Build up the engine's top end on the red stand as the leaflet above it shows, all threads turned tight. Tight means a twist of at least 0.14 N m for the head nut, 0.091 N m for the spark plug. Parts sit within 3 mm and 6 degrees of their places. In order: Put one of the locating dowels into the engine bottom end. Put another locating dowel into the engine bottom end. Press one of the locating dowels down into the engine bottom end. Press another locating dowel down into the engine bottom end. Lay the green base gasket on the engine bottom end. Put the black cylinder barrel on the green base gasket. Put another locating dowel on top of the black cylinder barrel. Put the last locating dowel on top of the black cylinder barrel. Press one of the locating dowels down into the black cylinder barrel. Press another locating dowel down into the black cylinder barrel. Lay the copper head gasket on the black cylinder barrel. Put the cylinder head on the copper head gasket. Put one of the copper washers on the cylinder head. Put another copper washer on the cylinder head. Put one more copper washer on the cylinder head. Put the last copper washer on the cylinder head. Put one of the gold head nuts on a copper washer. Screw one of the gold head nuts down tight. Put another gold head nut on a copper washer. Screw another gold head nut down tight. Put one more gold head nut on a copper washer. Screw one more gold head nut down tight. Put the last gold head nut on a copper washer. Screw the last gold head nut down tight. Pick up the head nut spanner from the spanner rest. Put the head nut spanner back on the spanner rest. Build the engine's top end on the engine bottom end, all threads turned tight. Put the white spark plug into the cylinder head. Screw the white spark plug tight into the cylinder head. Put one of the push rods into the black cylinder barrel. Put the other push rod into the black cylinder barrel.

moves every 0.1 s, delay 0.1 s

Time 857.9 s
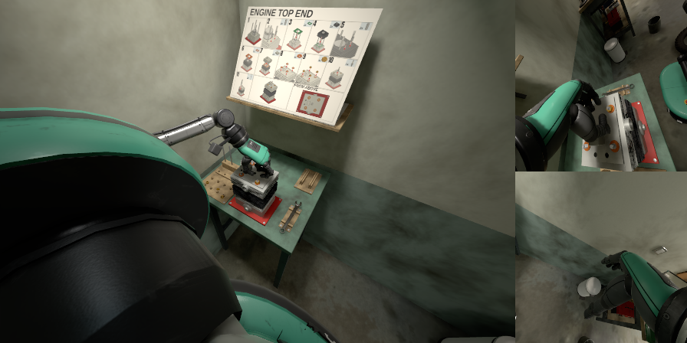C545 R644537223501600500568499573096t515488623i521606624m504606625r487607622l472604602e601550154 L498609350499600502403498525010t517471606i518435608m506456574r490460566l478461560e408564311 E543545

L501496494502483499500
L501497494502483499500
L500499496501483498500
L499500498501483498500
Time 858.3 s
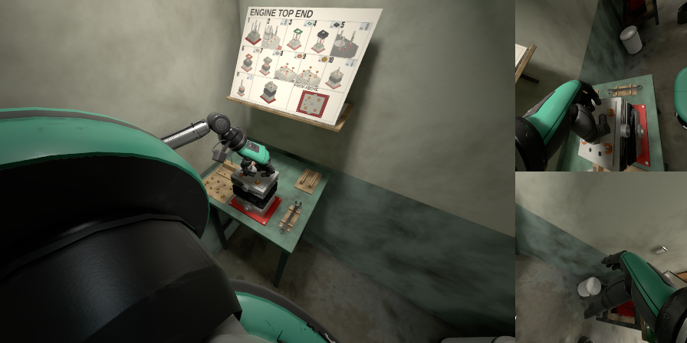C545 R644537223501600500568499573096t515488623i521606624m504606625r487607622l472604602e601550154 L498607348499600504400499502010t517471606i518435608m506456574r490460566l478461560e405568304 E543545

L497501499500483499500
L497501500500483499500
L497501501499482499500
L497500501499482500500
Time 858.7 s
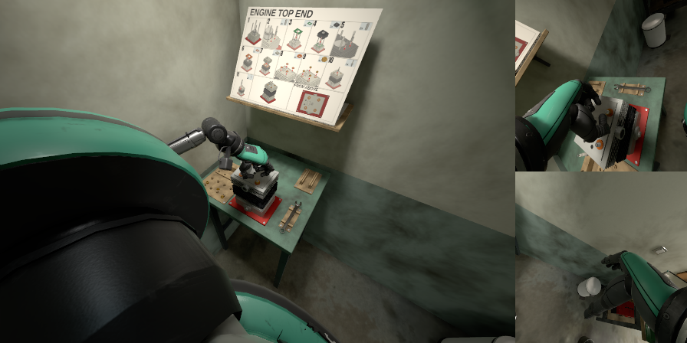C545 R644537223501600500568499573096t515488623i521606624m504606625r487607622l472604602e601550154 L497608348500600505403501478010t517471606i518435608m506456574r490460566l478461560e404571298 E543545

L498499501498483500500
L501498501497484500500e501501500
L502498502497485500500
L502502501498488500500
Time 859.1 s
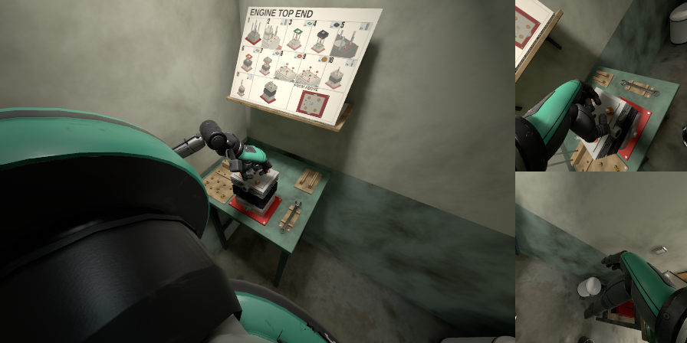C545 R644537223501600500568499573096t515488623i521606624m504606625r487607622l472604602e601550154 L497607348500600502411501454010t517471606i518435608m506456574r490460566l478461560e404574295 E543545

L502508500498492500500
L501511500
L500510500
L500506500
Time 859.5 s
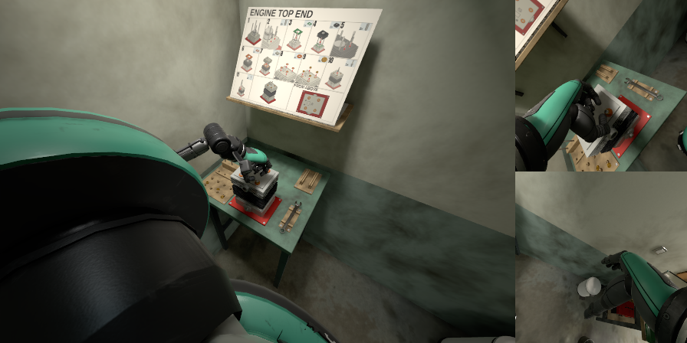C545 R644537223501600500568499573096t515488623i521606624m504606625r487607622l472604602e601550154 L498610349499600499418499443010t517471606i518435608m506456574r490460566l478461560e405575295 E543545

hold
hold
L500500500
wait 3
L500501500
L500503500
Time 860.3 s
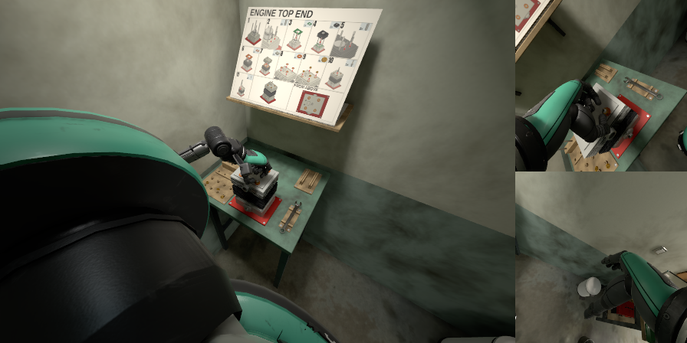C545 R644537223501600500568499573096t515488623i521606624m504606625r487607622l472604602e601550154 L498612349499600499417499444010t517471606i518435608m506456574r490460566l478461560e405575295 E543545

L500506500
L499508500
L499507500
L500505500t500498500i500503500
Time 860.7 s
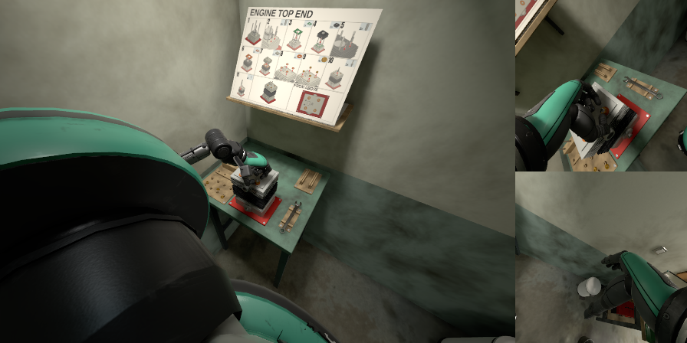C545 R644537223501600500568499573096t515488623i521606624m504606625r487607622l472604602e601550154 L497614349499600499417499444010t517471606i518435608m506456574r490460566l478461560e405575294 E543545

Lt500496500i500505500
Li500505500
L500500500t500497500i500505500
Lt500498500i500505500
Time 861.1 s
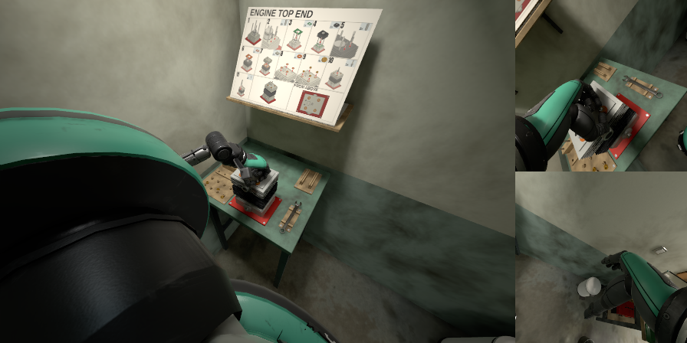C545 R644537223501600500568499573096t515488623i521606624m504606625r487607622l472604602e601550154 L497615349499600499417499444005t517468606i518439608m506456574r490460566l478461560e405576294 E543545

Lt500498500i500501500
Lt501498499i501504498m500500499r500500499l501500499
L500500500500506500500t501497498i501505497m500500498
L500500500500514500500i501505498r500500498l500500498
L501500500500522500500t500497499i501506498m500500498
